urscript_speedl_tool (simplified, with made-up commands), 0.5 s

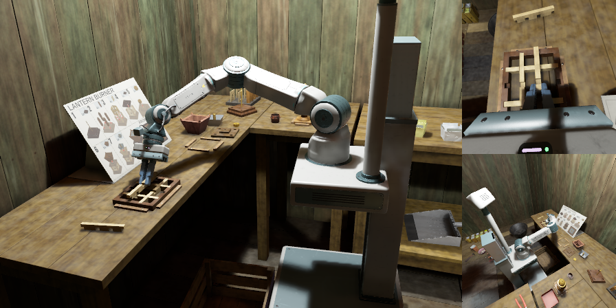R -302 599 1237, -19 82 -54, -94 0 33, 10. Base. Camera 637, -1 38 92, 100 4 0

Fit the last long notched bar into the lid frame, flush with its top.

speedl(in_tool([-0.012, -0.001, 0.014, -0.02, 0.01, 0.01]), a=5)
rq_move(254)
set_base([0.000, 0.000, 0.000])
